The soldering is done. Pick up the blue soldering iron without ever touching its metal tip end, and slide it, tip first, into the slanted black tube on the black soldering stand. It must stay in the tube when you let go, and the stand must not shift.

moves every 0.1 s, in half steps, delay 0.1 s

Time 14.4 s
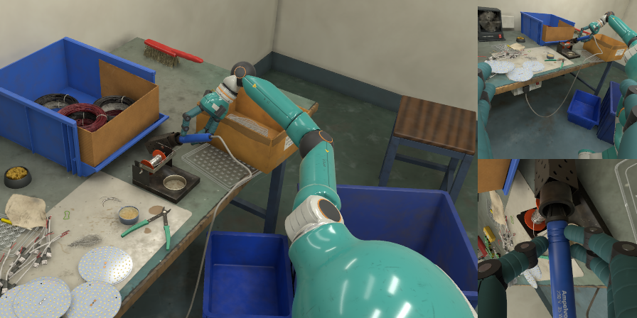C538 R482751600439574470570567524018t500482645i512515646m488520647e568732569 L509711382465513593593489536126t500575645i512426647m488426647e547774313

Rt500489500i500512500m500510499
Rt500490501i500511501m500511500
Rt500492501m500511500
Rm500504500
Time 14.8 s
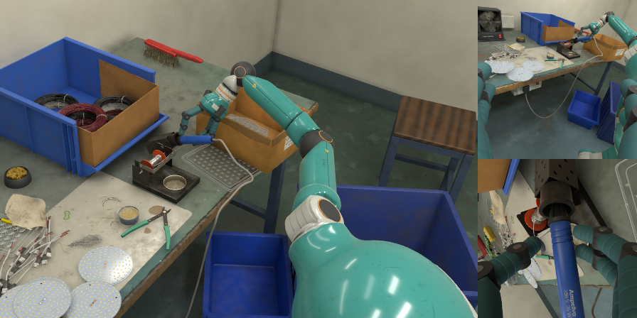C538 R481751600439574470570567524036t500473645i512526646m488528646e568732569 L509711382465513593593489536126t500575645i512426647m488426647e547774313

R501498501t500495500i500505500m500503500
R509486508t500487500i500513500m500509500
R522470515t500487500i500513500m500510500
R537446526i500510500
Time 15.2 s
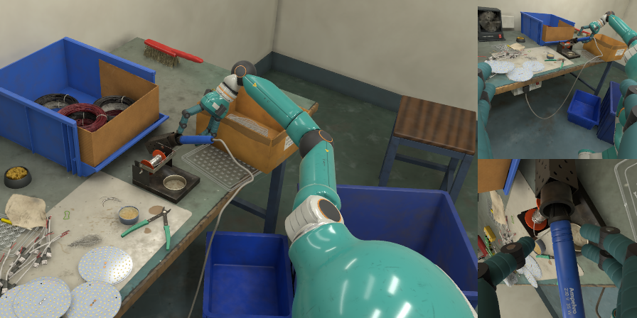C538 R483749602439574470570567524056t500463646i512536647m488537647e568730569 L509711382465513593593489536126t500575645i512426647m488426647e547774313

R548426532
R551414530
R547414522
R539428516
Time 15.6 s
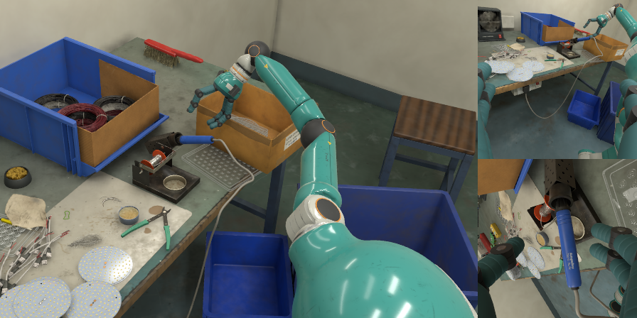C538 R492735607439573470570567523068t500457645i512542647m488542646e567721569 L509711382465513593593489536126t500575645i512426647m488426647e547774313

R528446510
R514472504
R504492502
hold
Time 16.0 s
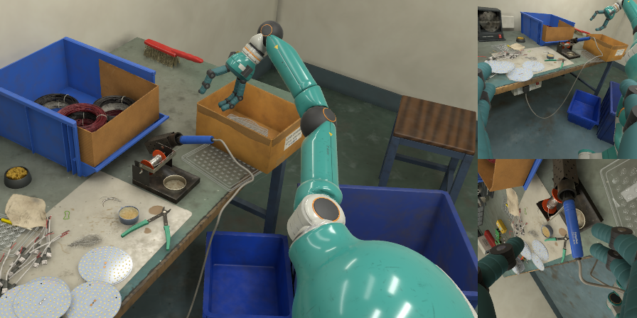C538 R498723610439574470570567524069t500456645i512542647m488542646e566712568 L509711382465513593593489536126t500575645i512426647m488426647e547774313

hold
hold
hold
hold
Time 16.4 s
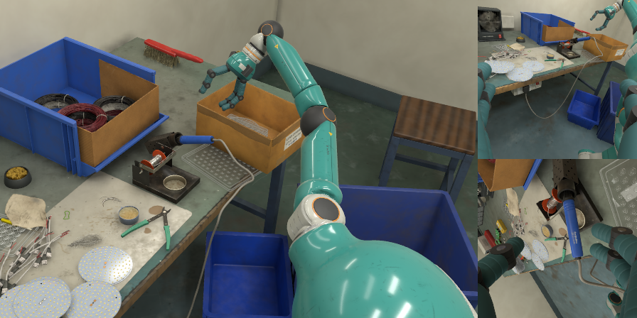C538 R498723610439574470570567524069t500456645i512542647m488542646e566712568 L509711382465513593593489536126t500575645i512426647m488426647e547774313

hold
hold
hold
hold
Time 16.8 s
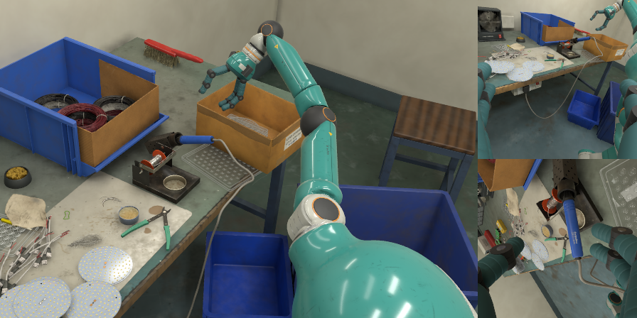C538 R498723610439574470570567524069t500456645i512542647m488542646e566712568 L509711382465513593593489536126t500575645i512426647m488426647e547774313

done
